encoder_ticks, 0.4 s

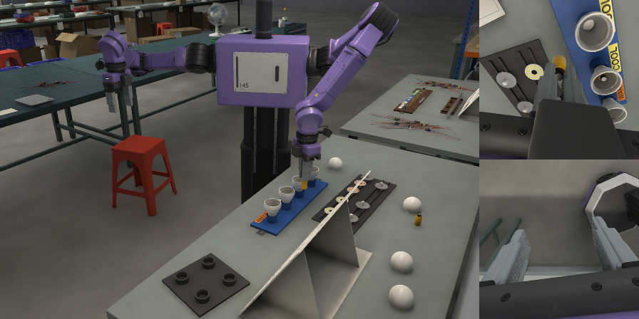R joints 119 111 83 126 -28 -146 -2, 310 -470 328, 0 0 -100, -97 24 0, 75. L joints 134 27 24 126 -59 -44 20, 391 187 150, 0 1 -100, -83 -55 0, 11. Torso joints 836. Base. Camera 1578 197 770, -89 -17 -43, -18 98 -1
3401,3316,2987,3484,1724,388,2030,75,3577,2356,2319,3477,1371,1542,2280,11,836,0,0,2048

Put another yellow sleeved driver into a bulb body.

3400,3316,2989,3486,1726,388,2032,75,3549,2258,2394,3472,1388,1565,2370,8,836,0,0,2048
